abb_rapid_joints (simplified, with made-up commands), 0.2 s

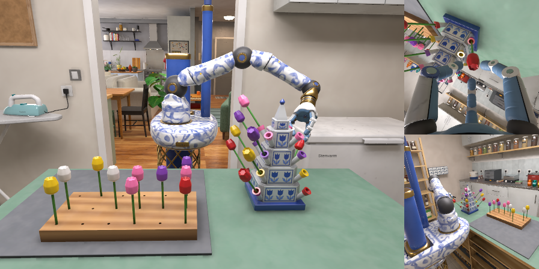R joints -76 60 1 59 -50 83 24, 373 500 182, 69 -37 -62, 39 91 -11, 38, tips 0 -27 147, 24 14 147, -23 14 147. Torso joints 585. Base. Camera 1293 88 452, -96 3 -28, 3 100 1
MoveAbsJ [-76.1,59.7,1.1,59.2,-50.3,83.2,23.7], v10, fine, tool0;
g_MoveTo 38.0;
Set_thumb [0.0,-26.8,146.7];
Set_index [23.6,13.8,147.2];
Set_middle [-23.1,13.6,146.8];
Set_torso [584.8];
Set_base [0.0,0.0,0.0];

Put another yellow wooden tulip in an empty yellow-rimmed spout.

MoveAbsJ [-75.2,54.9,1.4,63.1,-49.8,83.0,22.3], v150, fine, tool0;
g_MoveTo 41.8;
Set_thumb [0.0,-29.2,146.6];
Set_index [24.8,14.8,147.2];
Set_middle [-25.1,14.6,146.8];
Set_base [-0.1,0.0,0.0];
